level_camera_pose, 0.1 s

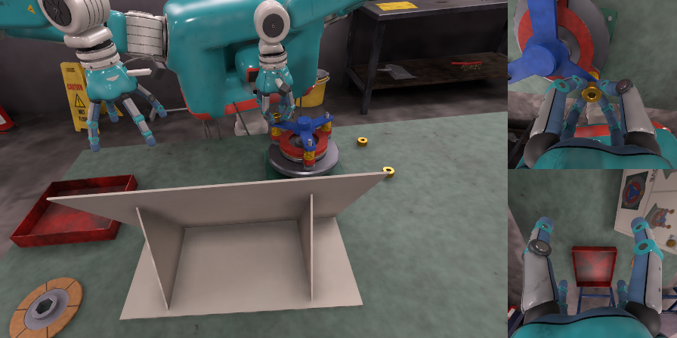R -266 266 465, 0 100 1, -67 1 -74, 126, tips 0 -73 123, 72 0 123, 0 72 123, -72 0 123. L 25 345 607, 1 100 0, -56 1 -83, 22, tips 0 17 123, 18 0 123, 0 -19 123, -18 0 123. Base. Camera 490, -6 64 76, 100 9 0
R433567366500600501433501426126t500500500i500500500m500500500r500500500 L506586402501600500444501417022t500500500i500500500m500500500r500500500 B500500500

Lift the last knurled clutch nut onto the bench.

L506586402501600501479501402007t500489495i486500493m500514493r514500493
